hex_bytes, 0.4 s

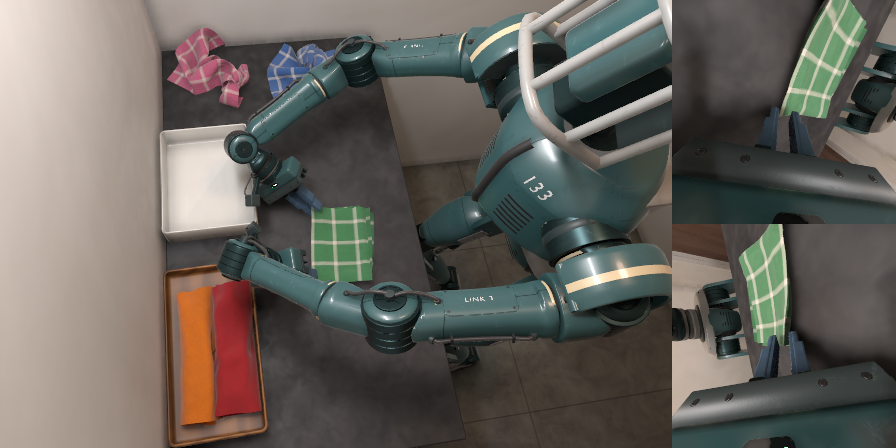R 9 1035 514, 72 61 -33, -67 73 -11, 16. L 2 1031 353, 59 80 14, 79 -60 13, 16. Camera 1063, 5 91 42, 100 -6 0

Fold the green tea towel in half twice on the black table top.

7FC8397687A67CC7C6D467FB7EC78F8FA8087F2DB7
